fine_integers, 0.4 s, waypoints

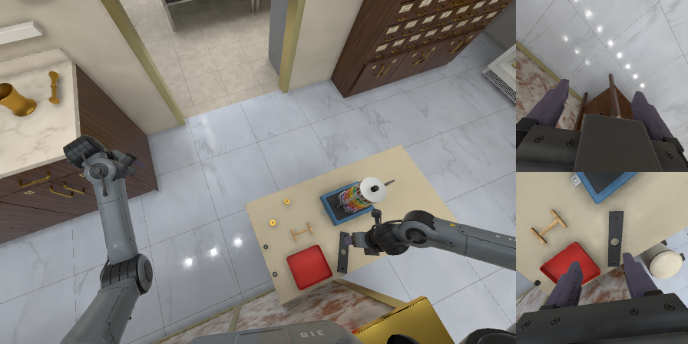R 199 -381 223, 0 0 -100, -16 -99 0, 60. L 508 431 332, 0 0 -100, 81 -58 0, 94. Base. Camera 216 -6 1012, 36 -4 -93, -11 -99 0
19856,-38127,22299,-31313,2515,41,5976,50836,43056,33180,27928,14377,-54,9400,0,0,0

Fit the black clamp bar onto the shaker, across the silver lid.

18949,-39440,16886,-31197,3758,59,5976,50833,43071,33183,27930,14378,-54,9400,-6,22,0
